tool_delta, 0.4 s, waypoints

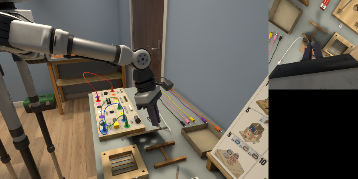R 67 352 486, 26 96 -15, -46 -1 -89, 12. Base. Camera 1285, -1 43 90, 100 3 0

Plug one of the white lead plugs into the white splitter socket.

R416473446506476476488
